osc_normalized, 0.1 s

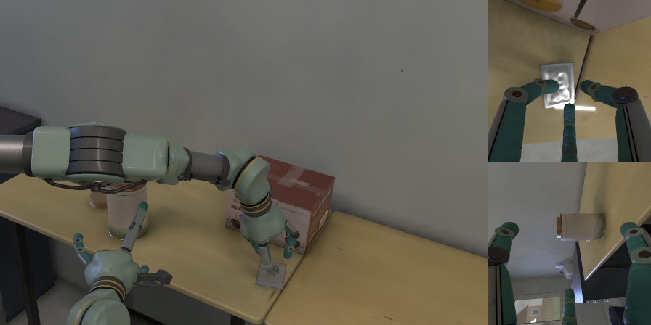R 432 191 124, 26 96 -8, -50 6 -86, 142, tips 0 -82 147, 71 41 147, -71 41 147. L 743 153 48, 36 1 -93, 93 3 36, 36, tips 0 26 147, 23 -13 146, -22 -13 146. Camera 363 -625 749, 31 82 -48, 95 -31 7

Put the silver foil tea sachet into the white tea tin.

[0.000, 0.000, 0.000, 0.000, 0.000, 0.000, -1.00, 0.000, 0.000, 0.000, 0.000, 0.000, 0.000, 0.000, 0.000, 0.000, 0.005, -0.005, -0.011, 0.000, 0.000, 0.000, 0.50, 0.000, 0.000, 0.000, 0.000, 0.000, 0.000, 0.000, 0.000, 0.000]
